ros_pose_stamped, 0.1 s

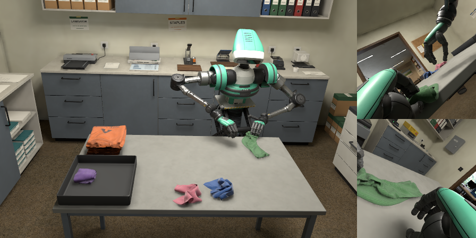R 473 -236 60, 28 21 -94, 75 57 35, 26, tips 15 27 124, 21 67 125, 4 67 125, -13 68 121, -27 70 110. L 410 -49 12, 55 -54 -63, -45 44 -77, 3, tips 16 -42 122, 20 -61 126, 4 -60 125, -13 -56 122, -28 -57 109. Base. Camera 2064 -1025 1012, -87 23 -44, 24 97 3
right_pose: {position: {x: 0.4731, y: -0.2355, z: 0.0599}, orientation: {x: 0.437, y: 0.882, z: 0.156, w: 0.081}}
right_gripper: {position: 0.0257}
right_thumb: {thumb_x: 0.0151, thumb_y: 0.0266, thumb_z: 0.1241}
right_index: {index_x: 0.0209, index_y: 0.0672, index_z: 0.1253}
right_middle: {middle_x: 0.0039, middle_y: 0.0674, middle_z: 0.1253}
right_ring: {ring_x: -0.0126, ring_y: 0.0680, ring_z: 0.1215}
right_little: {little_x: -0.0274, little_y: 0.0701, little_z: 0.1096}
left_pose: {position: {x: 0.4099, y: -0.0492, z: 0.0124}, orientation: {x: -0.350, y: 0.833, z: -0.396, w: 0.165}}
left_gripper: {position: 0.0032}
left_thumb: {thumb_x: 0.0161, thumb_y: -0.0422, thumb_z: 0.1219}
left_index: {index_x: 0.0202, index_y: -0.0606, index_z: 0.1255}
left_middle: {middle_x: 0.0038, middle_y: -0.0602, middle_z: 0.1251}
left_ring: {ring_x: -0.0126, ring_y: -0.0561, ring_z: 0.1219}
left_little: {little_x: -0.0276, little_y: -0.0571, little_z: 0.1095}
base: {forward: 0.0000, left: 0.0000, turn_left: 0.000}

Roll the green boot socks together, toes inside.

right_pose: {position: {x: 0.4734, y: -0.2356, z: 0.0598}, orientation: {x: 0.437, y: 0.882, z: 0.156, w: 0.081}}
right_gripper: {position: 0.0255}
right_thumb: {thumb_x: 0.0152, thumb_y: 0.0269, thumb_z: 0.1244}
right_index: {index_x: 0.0209, index_y: 0.0666, index_z: 0.1255}
right_middle: {middle_x: 0.0039, middle_y: 0.0673, middle_z: 0.1253}
right_ring: {ring_x: -0.0126, ring_y: 0.0679, ring_z: 0.1215}
right_little: {little_x: -0.0274, little_y: 0.0700, little_z: 0.1096}
left_pose: {position: {x: 0.4103, y: -0.0494, z: 0.0134}, orientation: {x: -0.351, y: 0.837, z: -0.388, w: 0.162}}
left_gripper: {position: 0.0000}
left_thumb: {thumb_x: 0.0186, thumb_y: -0.0643, thumb_z: 0.1116}
left_index: {index_x: 0.0202, index_y: -0.0425, index_z: 0.1185}
left_middle: {middle_x: 0.0042, middle_y: -0.0510, middle_z: 0.1215}
left_ring: {ring_x: -0.0125, ring_y: -0.0536, ring_z: 0.1220}
left_little: {little_x: -0.0276, little_y: -0.0566, little_z: 0.1095}
